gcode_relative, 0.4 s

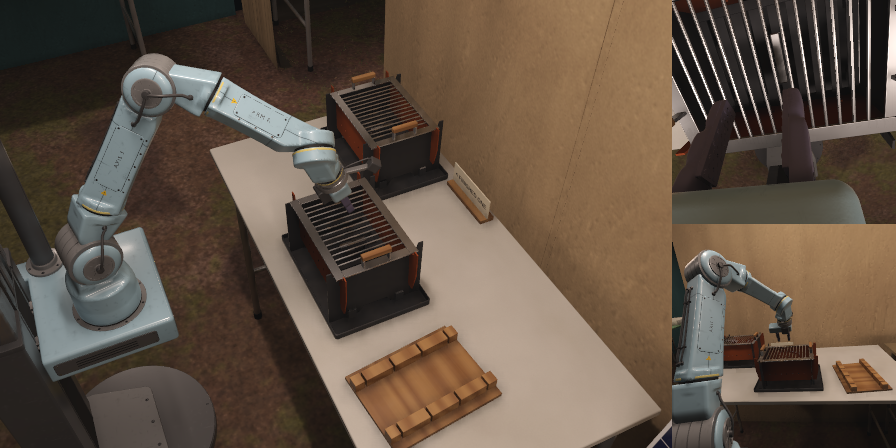R 602 -141 238, 37 -1 -93, 1 -100 2, 39. Base. Camera 161 -1140 1300, 27 65 -72, 91 -40 -2

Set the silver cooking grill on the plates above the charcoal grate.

G91 G1 X-32.9 Y8.2 Z47.9 A-2.1 B-7.9 C0.1 S38.7
